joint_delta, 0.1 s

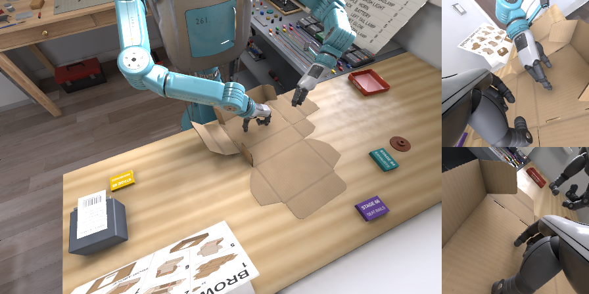R joints 79 18 -88 75 92 -48 -37, 522 16 757, 0 1 -100, 8 100 1, 48, tips 16 3 124, 16 87 125, 6 44 73. L joints 57 46 -50 99 81 -56 -26, 544 157 835, 8 -15 -99, -47 87 -17, 17, tips 17 -24 106, 17 -69 108, 6 -44 74. Torso joints 226. Base. Camera 927 -276 1369, -51 18 -84, 39 92 -4

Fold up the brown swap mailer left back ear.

R489497497487500505488498t500503501i499500500m500500500 L493479512380552510372501t500500500i500499500m500500500 B500500500
